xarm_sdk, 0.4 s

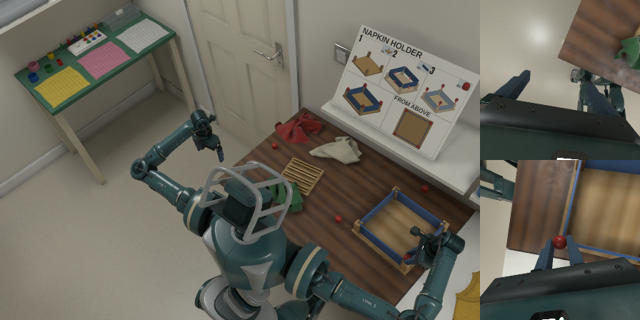R 343 -439 872, -8 46 -88, 98 17 0, 26. L 310 420 959, 0 0 -100, 0 -100 0, 110. Base. Camera -430 -529 2369, 43 45 -78, 59 -80 -14
right.set_servo_cartesian([343.0, -438.8, 871.9, 180.0, -28.0, 99.9])
right.set_gripper_position(197)
left.set_servo_cartesian([310.2, 420.5, 958.6, -179.7, 0.1, 0.0])
left.set_gripper_position(850)
base.move(0.0, 0.0, 0.0)

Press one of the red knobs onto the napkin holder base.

right.set_servo_cartesian([343.0, -437.8, 869.3, 180.0, -28.1, 99.8])
right.set_gripper_position(5)
